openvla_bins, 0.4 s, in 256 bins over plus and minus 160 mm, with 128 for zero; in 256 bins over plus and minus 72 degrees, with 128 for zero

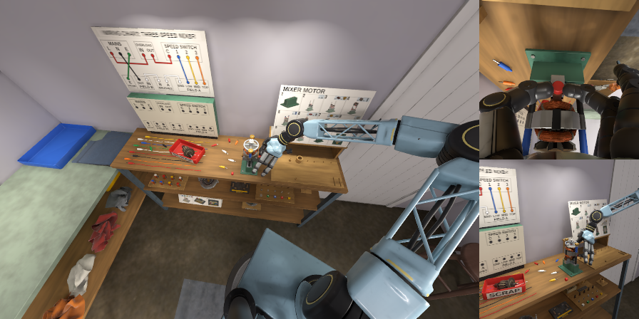R 114 -11 901, -52 46 72, -11 80 -59, 12, tips 0 -20 157, 30 95 176, 0 15 159, -30 103 173. Camera 807, 0 -58 -81

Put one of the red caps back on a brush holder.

126 128 129 128 128 128 0 128 128 128 128 128 128 128 128 128 128 128 128
